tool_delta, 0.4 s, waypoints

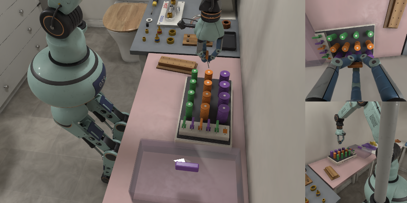R 147 584 731, -1 100 -3, 75 3 67, 0, tips 0 -6 147, 5 4 148, -6 4 147. Base. Camera 814, -5 74 67, 100 7 0

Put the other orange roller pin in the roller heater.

R630573523508513509503t500512494i484489489m514491491
